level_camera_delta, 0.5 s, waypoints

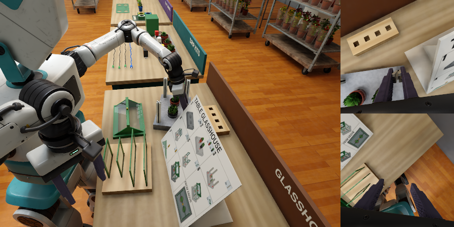R -189 466 260, 0 100 0, -67 0 -74, 72. L 100 634 755, 30 95 -4, -14 0 -99, 19. Base. Camera 768, 2 66 75, 100 -3 0

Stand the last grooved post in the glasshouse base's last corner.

L500502500500500500516
